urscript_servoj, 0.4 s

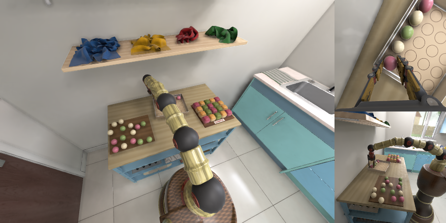R joints -6 66 8 35 -15 65 -107, 901 28 921, 12 -23 -97, -88 -48 1, 43. Torso joints 256. Base. Camera 56 170 1742, 60 -19 -77, -29 -96 0
servoj([-0.1076, 1.1575, 0.1438, 0.6137, -0.2686, 1.1364, -1.8610])
rq_move(172)
set_torso([0.256])
set_base([0.000, 0.000, 0.0000])

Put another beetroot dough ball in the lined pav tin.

servoj([-0.1071, 1.1908, 0.1524, 0.6036, -0.2737, 1.1055, -1.8510])
set_base([0.000, 0.000, 0.0001])
